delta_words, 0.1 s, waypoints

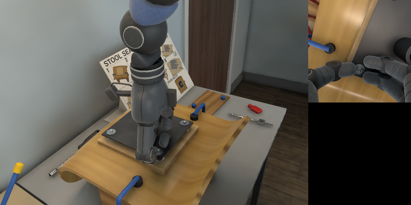R -23 395 425, 1 100 1, 26 -1 97, 11, tips 0 -17 158, 15 16 160, -15 17 161. Base. Camera 625, -4 54 84, 100 7 0

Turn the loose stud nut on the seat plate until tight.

R right 1 down 1 near 5 tipnear 1 ccw 34 close 1t500501500i500500500m500500500 B500500500
